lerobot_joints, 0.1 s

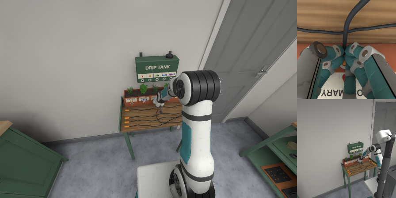R joints 0 24 116 4 5 -40, 666 4 59, 57 1 -82, 66 59 46, 9, tips 0 -20 148, 14 -9 149, 6 -1 148, 2 11 151, -8 -8 145. Torso joints 580. Base. Camera 18 176 732, 72 -10 -68, -14 -99 0
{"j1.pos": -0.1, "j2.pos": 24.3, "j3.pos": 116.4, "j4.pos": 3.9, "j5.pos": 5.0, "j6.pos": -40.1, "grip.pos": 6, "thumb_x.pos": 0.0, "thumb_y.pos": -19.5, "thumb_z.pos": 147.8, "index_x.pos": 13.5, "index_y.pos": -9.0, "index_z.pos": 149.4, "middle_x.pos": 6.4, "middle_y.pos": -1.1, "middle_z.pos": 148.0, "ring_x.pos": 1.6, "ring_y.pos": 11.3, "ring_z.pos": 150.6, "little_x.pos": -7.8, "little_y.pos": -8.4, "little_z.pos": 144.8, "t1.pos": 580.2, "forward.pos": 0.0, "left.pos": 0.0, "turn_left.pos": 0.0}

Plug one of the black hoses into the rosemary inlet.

{"j1.pos": -0.1, "j2.pos": 26.3, "j3.pos": 113.5, "j4.pos": 3.0, "j5.pos": 5.3, "j6.pos": -39.2, "grip.pos": 0, "thumb_x.pos": 0.0, "thumb_y.pos": -10.5, "thumb_z.pos": 143.3, "index_x.pos": -0.5, "index_y.pos": 0.5, "index_z.pos": 141.4, "middle_x.pos": -2.8, "middle_y.pos": -3.9, "middle_z.pos": 143.8, "ring_x.pos": 4.0, "ring_y.pos": -4.9, "ring_z.pos": 143.7, "little_x.pos": -3.0, "little_y.pos": -1.5, "little_z.pos": 142.1, "t1.pos": 579.8, "forward.pos": 0.3, "left.pos": 0.0, "turn_left.pos": 0.0}
